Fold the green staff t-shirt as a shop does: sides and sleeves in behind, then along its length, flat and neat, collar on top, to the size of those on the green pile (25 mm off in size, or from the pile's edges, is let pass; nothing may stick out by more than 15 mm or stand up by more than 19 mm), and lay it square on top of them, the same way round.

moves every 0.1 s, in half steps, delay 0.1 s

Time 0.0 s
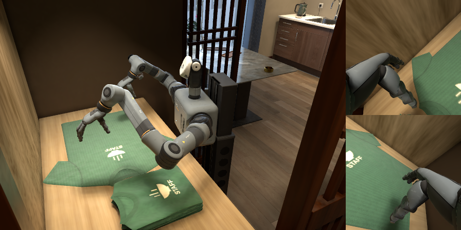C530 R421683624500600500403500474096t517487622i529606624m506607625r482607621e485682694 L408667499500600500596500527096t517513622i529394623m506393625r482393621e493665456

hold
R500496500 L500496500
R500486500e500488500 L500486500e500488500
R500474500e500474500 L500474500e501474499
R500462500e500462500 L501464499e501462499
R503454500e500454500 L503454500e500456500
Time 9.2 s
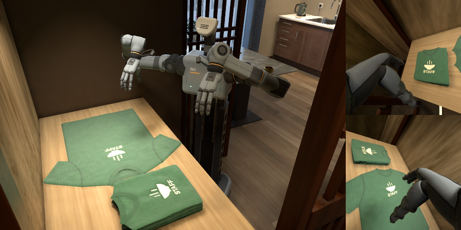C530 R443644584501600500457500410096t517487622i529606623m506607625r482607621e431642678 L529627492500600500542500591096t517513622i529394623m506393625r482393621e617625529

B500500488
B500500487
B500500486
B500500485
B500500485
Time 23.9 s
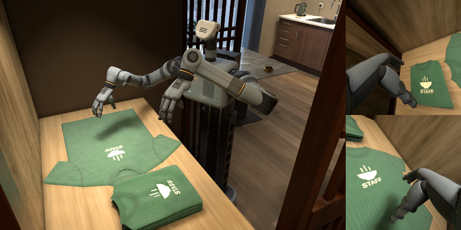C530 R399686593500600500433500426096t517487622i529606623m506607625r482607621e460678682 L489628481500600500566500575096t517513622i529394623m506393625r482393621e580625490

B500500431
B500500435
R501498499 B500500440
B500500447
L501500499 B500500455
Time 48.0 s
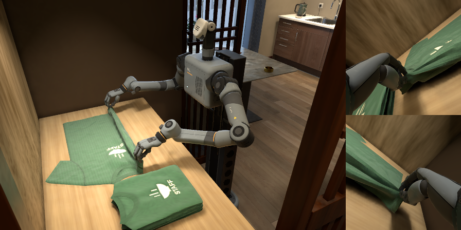C530 R391715652465592483417461460000t518547620i525560624m506560624r487554621e509694703 L457714513465592483583539540000t518455620i525440624m506439624r487444621e575666492

R521508509500500503500 L523508511497500503500
R520508508499500504500 L520508511
R521510509 L520510511500500503500e514500502
R521512509497500503500 L520512511499500504500e514500502
R523512508497500503500 L520512511497500506500
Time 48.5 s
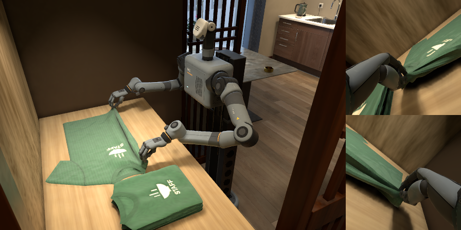C530 R397718655462591482418458461000t518547620i525560624m506560624r487554621e517694704 L463717516462591482582542539000t518455620i525440624m506439624r487444621e579667493

R523512508499500504500 L522512512
R523512508499500504500 L522512512499500504500
R521512509499500504500 L522512512499500504500
R520512508496500504500 L520514511497500503500
R520514505496500504500 L517516511497500503500
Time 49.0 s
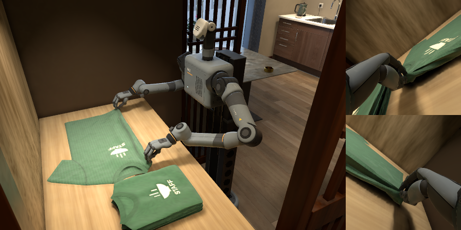C530 R403721657458589480420454462000t518547620i525560624m506560624r487554621e526693704 L468720520458589480580546538000t518455620i525439624m506439624r487444621e584669495

R520516505499500504500 L517516511499500504500
R519516507499500504500 L516514509499500504500
R519516507 L519516509499500504500
R519516507497500503500 L516516509499500504500
R511508502 L510510507
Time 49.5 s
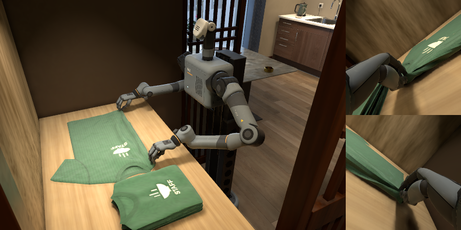C530 R408725659455587479422450463000t518547620i525560624m506560624r487554621e533692704 L473724522455587479578550537000t518455620i525439624m506439624r487444621e588671497

R504504501
hold
hold
hold
hold
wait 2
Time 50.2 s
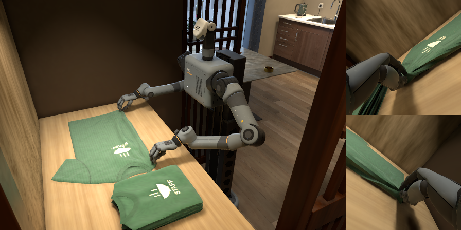C530 R408726659455587478422450463000t518547620i525560624m506560624r487554621e533692704 L473725523455587479578550537000t518455620i525439624m506439624r487444621e588671498

Rt502516492i499484494m500492497 Lt502482491i499516494m500508497
Rt501512495i499487495m500494497 Lt502486494i499514496m500507498
Rt501510496i499488496m500494498 L501500499t501487495i499513496
R501502501t500503499i499492498m500496499r500502500 Lt500494498i499509497m500505498r500499500
Rt499491503i500499500m500501500r499506500 L501502501t499506501i500501499m500500499r500495500
Rt499486503i500502500m500503500r499508500 L501502501t499512502i500498500m500498500r499494500
Rt499486503i500503500 Lt499513503i500496501m500497501
Lt500508502i500497501
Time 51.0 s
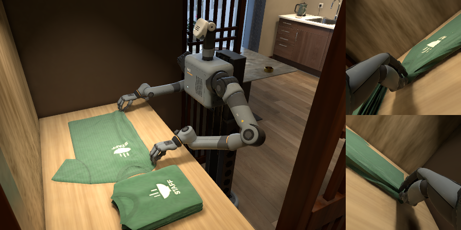C530 R408726659455587478422450463004t517539622i525559624m506561624r486560621e533692704 L473725523455587479578550537004t517461622i525441624m506440624r486440621e588671498

Rt500497500 Li500499500
hold
Rt500498500i500502500m500502500r500502500 Lt500502500i500497500m500498500r500497500
R503500500 L501500501
Ri500502500 Li500498500
hold
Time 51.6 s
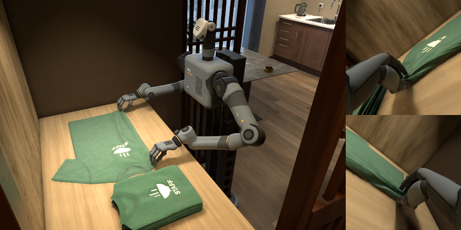C530 R409726659455587478422450463018t517530624i525564625m506564624r486564621e534692704 L473725523455587479578550537018t517471624i525435625m506436625r486435621e588671498

Rt500497500i500503500m500503500r500503500 Lt500503500i500498500m500497500r500498500
R500502500
L500502500
hold
Rt500498500i500503500m500502500r500502500 Lt500502500i500497500m500497500r500497500
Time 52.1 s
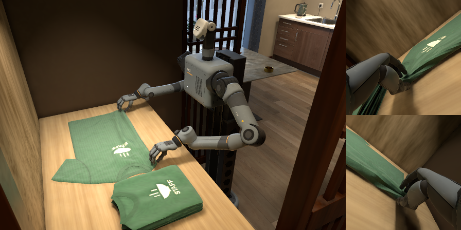C530 R409726659455587478422450463024t516526624i525567625m506567625r486568621e534692704 L473725523455587479578550537024t517473624i525433625m506433625r486433621e588672498

R501500501 L503500500t500503500
Ri500502500m500502500 Lm500498500
hold
Rt500497500i500502500m500503500r500503500 Lt500505500i500498500m500498500r500497500
Lt500506500i500498500
L500502500
Lt500506500
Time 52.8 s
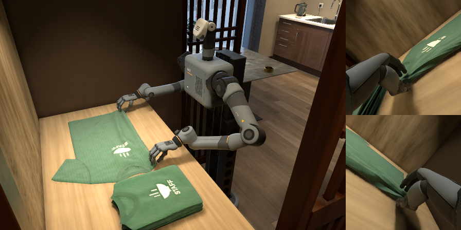C530 R409726659455587478422450463032t516523624i526571625m506571625r485572621e534692704 L474725523455587479578550537031t517476623i526429625m506429625r485428621e589671498

R503500503t501497500i500502500m500501500r500501500 L504500501t500507501i500498500m500498500r500499500e496494496
R506496505503500497500 L509496503500500497500t499508501
R509492508503500494500t501495500i500503500m500503500r500502500 L513494501503500494500t499508501i500497500m500497500r500498500
R510488510503500494500t500497500m500502500r500502500 L514492500503500494500t499507500
R512488508503498494500t500498500i500502500m500503500r500503500 L514490502503500494500t500506500i500497500m500498500r500497500
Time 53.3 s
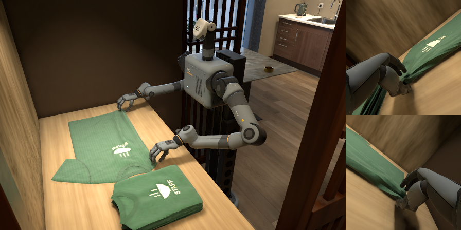C530 R410725660457588479421452463037t517520624i526573625m506573625r485573621e534691705 L475724523457588479579548538039t517482624i526427625m506426625r485427621e589669497

R510490510503498494500 L514488502503500494500t501500500
R509484508504500493500t500498500i500503500m500503500r500503500 L510482501503500494500i500497500m500497500r500497499
R504470504505500489500 L504468498504500490500t500498500
R500458500507500487500t500496500i500503500m500503500r500503500 L500458497505500486500t500501500i500497500m500497500r500497500
R499452499508500486500i500502500 L499454499507500484500t500501500
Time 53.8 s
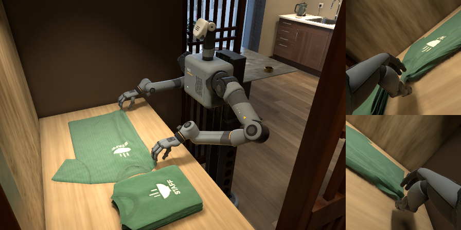C530 R413719662464592483417460460044t517517623i526577625m506577625r485577621e532686711 L479718523464592483583540539046t517485624i526423625m506422625r485423621e590662494

R501458499507500487500t500496500i500503500m500503500r500504500 L499458501508500486500t500503500i500497500m500497500r500497500
R500470500504500490500 L500468503504500490500
R500482500504500493500r500502500 L500480500503498494500r500498500
R500482500503500494500 L493482516503504497500e499522507
R500484500501500496500 L484480534503508497500e517608549
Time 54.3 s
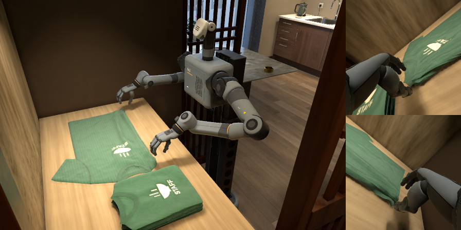C530 R413711663474596488414471459051t517513624i527580625m506581625r484581621e527683715 L479710524473595487586530541052t517488624i527419625m506419625r484419621e588658492

R500484500503500494500 L490480513503502497500e544672610
R500488500 L512490476500494494500e553644624
R501494501 L519500471498494496500e533568575
Le509518522
L498500496
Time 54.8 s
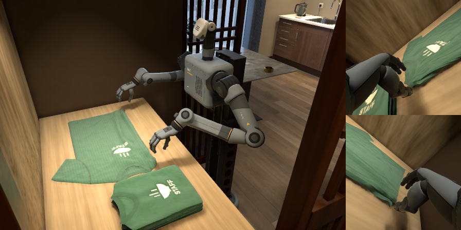C530 R413708663476596489413474459052t517513624i527580625m506581625r484581621e525681716 L479707524476597489587526541052t517488624i527419625m506419625r484419621e596685512

hold
R500500500
hold
L501500501
R500500500
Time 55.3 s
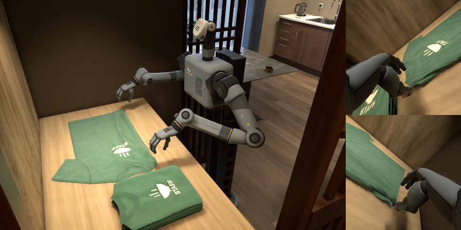C530 R413708663476597489413474458052t517513624i527580625m506581625r484581621e525681716 L479707524476596489587526541052t517488624i527419625m506419625r484419621e596685512

hold
R499500501
hold
R499498499 L499500499
R486496492501500499500 L484496493500500497500
